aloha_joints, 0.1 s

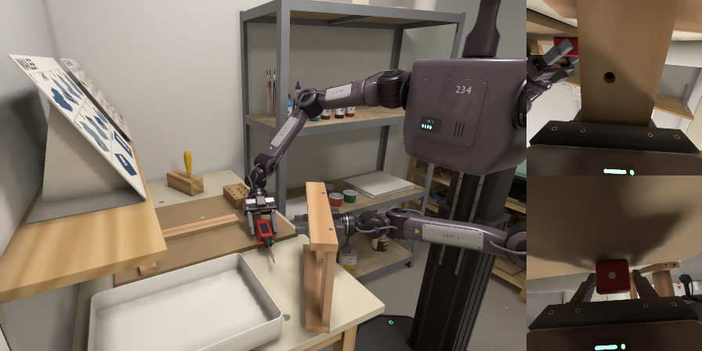R joints 70 62 -120 71 0 50 -129, 508 -299 40, 23 80 -55, -96 28 -1, 66. L joints 5 6 -69 87 39 0 9, 462 -158 129, 87 -49 -2, 49 87 1, 59. Torso joints 787. Base. Camera 890 482 574, -41 -84 -36, -90 44 -1
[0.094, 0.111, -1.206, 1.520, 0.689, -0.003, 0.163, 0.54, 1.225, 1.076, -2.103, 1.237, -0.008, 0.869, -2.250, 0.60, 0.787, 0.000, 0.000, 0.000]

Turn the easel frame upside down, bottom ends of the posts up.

[0.096, 0.105, -1.215, 1.506, 0.701, 0.004, 0.136, 0.45, 1.285, 1.110, -2.121, 1.289, -0.050, 0.861, -2.258, 0.60, 0.786, 0.000, 0.000, 0.000]
